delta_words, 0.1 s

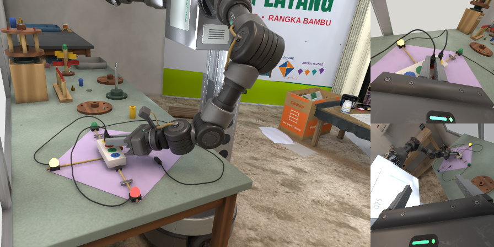R -233 2 1252, 43 41 -80, -87 41 -27, 110. L -183 380 711, -93 25 26, 27 0 96, 12. Camera 431, 3 40 92, 100 -8 0

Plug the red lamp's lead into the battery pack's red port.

R right 0 L right 1 up 1 near 1 tipaway 0 open 22
